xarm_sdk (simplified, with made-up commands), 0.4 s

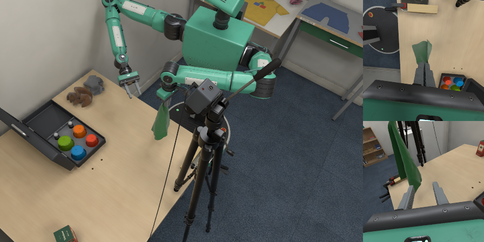R 456 -276 257, 57 75 -35, 80 -61 -1, 43. L 524 -58 389, -1 -1 -100, 97 -25 -1, 2. Base. Camera 1292 260 1418, -56 -17 -81, -43 90 11
right.set_servo_cartesian([456.3, -276.5, 257.0, -178.4, -69.8, 51.2])
right.set_gripper_position(333)
left.set_servo_cartesian([524.1, -58.4, 388.9, -179.6, 0.4, 75.5])
left.set_gripper_position(15)
base.move(0.0, 0.0, 0.0)

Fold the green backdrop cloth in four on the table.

right.set_servo_cartesian([456.3, -276.3, 257.2, -178.4, -69.8, 51.2])
left.set_servo_cartesian([524.0, -58.4, 389.0, -179.6, 0.4, 75.5])
left.set_gripper_position(0)
